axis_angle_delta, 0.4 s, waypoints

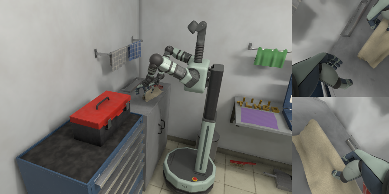R 471 -69 936, -2 0 -100, 100 0 -2, 10, tips 13 24 104, 17 47 105, 4 46 105, -10 46 102. L 485 128 1000, -1 0 -100, -97 26 0, 51, tips 13 -8 104, 17 -71 105, 3 -71 105, -11 -71 102. Base. Camera -88 1589 1734, 31 -85 -44, -94 -35 2

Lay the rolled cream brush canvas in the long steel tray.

right position: 0.5 -0.2 2.1; rotation: -0.01 0.82 0.57 3.8; gripper: 0.0; thumb: 0.0 0.7 -0.2; index: 0.0 -0.6 -0.2; middle: 0.0 -0.5 -0.1; ring: -0.1 0.0 0.0
left position: 0.0 0.0 0.0; gripper: 5.1; thumb: 0.0 0.0 0.0; index: 0.0 -0.1 0.0; middle: 0.0 -0.1 0.0; ring: 0.0 0.0 0.0
base: 0.0 0.0 0.0
